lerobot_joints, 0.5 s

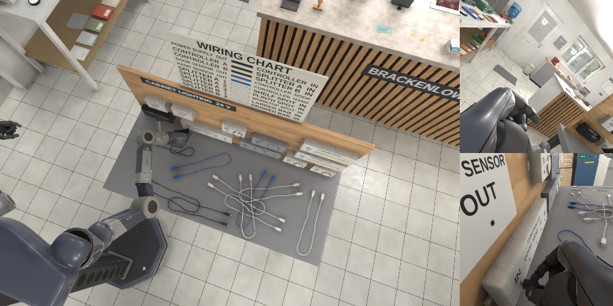R joints 15 47 -44 58 -19 -79 129, 696 -272 86, 64 0 -77, -2 -100 -1, 0, tips 15 37 124, 16 58 125, 7 45 63, -10 43 55, -22 42 51. L joints 91 30 -33 70 100 -93 1, 397 447 180, 34 -93 -14, -94 -34 0, 18, tips 15 -24 124, 15 -70 126, 6 -43 75, -10 -40 66, -22 -39 59. Torso joints 669. Base. Camera 258 -663 1402, 29 10 -95, 34 -94 0
{"right_j1.pos": 14.7, "right_j2.pos": 47.0, "right_j3.pos": -43.6, "right_j4.pos": 57.9, "right_j5.pos": -18.9, "right_j6.pos": -78.6, "right_j7.pos": 129.4, "right_grip.pos": 0, "right_thumb_x.pos": 15.5, "right_thumb_y.pos": 36.8, "right_thumb_z.pos": 123.7, "right_index_x.pos": 15.8, "right_index_y.pos": 57.9, "right_index_z.pos": 125.3, "right_middle_x.pos": 6.5, "right_middle_y.pos": 45.0, "right_middle_z.pos": 62.8, "right_ring_x.pos": -9.9, "right_ring_y.pos": 43.1, "right_ring_z.pos": 55.3, "right_little_x.pos": -21.9, "right_little_y.pos": 41.9, "right_little_z.pos": 50.8, "left_j1.pos": 91.1, "left_j2.pos": 30.4, "left_j3.pos": -32.8, "left_j4.pos": 70.3, "left_j5.pos": 100.1, "left_j6.pos": -93.5, "left_j7.pos": 1.0, "left_grip.pos": 19, "left_thumb_x.pos": 14.6, "left_thumb_y.pos": -23.6, "left_thumb_z.pos": 123.9, "left_index_x.pos": 14.9, "left_index_y.pos": -70.5, "left_index_z.pos": 125.7, "left_middle_x.pos": 6.2, "left_middle_y.pos": -43.5, "left_middle_z.pos": 74.6, "left_ring_x.pos": -10.1, "left_ring_y.pos": -40.4, "left_ring_z.pos": 66.4, "left_little_x.pos": -21.7, "left_little_y.pos": -39.3, "left_little_z.pos": 59.4, "t1.pos": 668.6, "forward.pos": 0.0, "left.pos": 0.0, "turn_left.pos": 0.0}

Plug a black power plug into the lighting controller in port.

{"right_j1.pos": 12.6, "right_j2.pos": 48.9, "right_j3.pos": -42.9, "right_j4.pos": 54.0, "right_j5.pos": -18.5, "right_j6.pos": -78.0, "right_j7.pos": 130.7, "right_grip.pos": 0, "right_thumb_x.pos": 21.7, "right_thumb_y.pos": 70.6, "right_thumb_z.pos": 106.8, "right_index_x.pos": 23.0, "right_index_y.pos": 22.9, "right_index_z.pos": 105.3, "right_middle_x.pos": 6.4, "right_middle_y.pos": 45.0, "right_middle_z.pos": 62.7, "right_ring_x.pos": -10.5, "right_ring_y.pos": 43.1, "right_ring_z.pos": 55.4, "right_little_x.pos": -21.4, "right_little_y.pos": 41.5, "right_little_z.pos": 50.8, "left_j1.pos": 90.9, "left_j2.pos": 30.6, "left_j3.pos": -32.9, "left_j4.pos": 70.1, "left_j5.pos": 100.1, "left_j6.pos": -93.2, "left_j7.pos": 1.0, "left_grip.pos": 19, "left_thumb_x.pos": 14.6, "left_thumb_y.pos": -23.5, "left_thumb_z.pos": 123.9, "left_index_x.pos": 15.0, "left_index_y.pos": -69.9, "left_index_z.pos": 124.9, "left_middle_x.pos": 6.2, "left_middle_y.pos": -43.5, "left_middle_z.pos": 74.7, "left_ring_x.pos": -10.2, "left_ring_y.pos": -40.4, "left_ring_z.pos": 66.5, "left_little_x.pos": -21.5, "left_little_y.pos": -39.3, "left_little_z.pos": 59.2, "t1.pos": 668.5, "forward.pos": 0.1, "left.pos": 0.0, "turn_left.pos": 0.0}
